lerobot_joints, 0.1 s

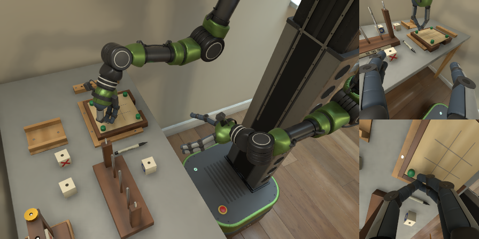R joints -1 13 91 21 -69 147, 603 -174 872, 0 0 -100, -84 -54 0, 0, tips 0 -2 144, 12 4 146, -12 4 147. L joints -4 -27 112 74 -79 13, 388 14 908, 69 -62 -38, -67 -74 0, 126, tips 0 75 145, 12 -74 147, -12 -74 147. Torso joints 670. Base. Camera 773 447 1619, -40 -52 -75, -86 50 11
{"right_j1.pos": -1.2, "right_j2.pos": 12.7, "right_j3.pos": 90.7, "right_j4.pos": 21.1, "right_j5.pos": -69.1, "right_j6.pos": 146.7, "right_grip.pos": 0, "right_thumb_x.pos": 0.0, "right_thumb_y.pos": -1.9, "right_thumb_z.pos": 143.8, "right_index_x.pos": 11.5, "right_index_y.pos": 4.0, "right_index_z.pos": 146.5, "right_middle_x.pos": -11.5, "right_middle_y.pos": 3.8, "right_middle_z.pos": 146.7, "left_j1.pos": -4.5, "left_j2.pos": -27.2, "left_j3.pos": 112.1, "left_j4.pos": 73.9, "left_j5.pos": -78.7, "left_j6.pos": 12.5, "left_grip.pos": 100, "left_thumb_x.pos": 0.0, "left_thumb_y.pos": 75.2, "left_thumb_z.pos": 145.4, "left_index_x.pos": 11.5, "left_index_y.pos": -74.1, "left_index_z.pos": 146.5, "left_middle_x.pos": -11.5, "left_middle_y.pos": -74.1, "left_middle_z.pos": 146.5, "t1.pos": 670.4, "forward.pos": 0.0, "left.pos": 0.0, "turn_left.pos": 0.0}

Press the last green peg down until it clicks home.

{"right_j1.pos": -1.7, "right_j2.pos": 2.7, "right_j3.pos": 103.7, "right_j4.pos": 20.4, "right_j5.pos": -71.9, "right_j6.pos": 148.4, "right_grip.pos": 0, "right_thumb_x.pos": 0.0, "right_thumb_y.pos": 0.1, "right_thumb_z.pos": 142.8, "right_index_x.pos": 11.5, "right_index_y.pos": -0.7, "right_index_z.pos": 144.3, "right_middle_x.pos": -11.5, "right_middle_y.pos": -1.0, "right_middle_z.pos": 144.5, "left_j1.pos": -4.5, "left_j2.pos": -27.2, "left_j3.pos": 112.0, "left_j4.pos": 74.0, "left_j5.pos": -78.6, "left_j6.pos": 12.4, "left_grip.pos": 100, "left_thumb_x.pos": 0.0, "left_thumb_y.pos": 75.2, "left_thumb_z.pos": 145.4, "left_index_x.pos": 11.5, "left_index_y.pos": -74.1, "left_index_z.pos": 146.5, "left_middle_x.pos": -11.5, "left_middle_y.pos": -74.1, "left_middle_z.pos": 146.5, "t1.pos": 670.7, "forward.pos": -0.2, "left.pos": -0.1, "turn_left.pos": 0.0}
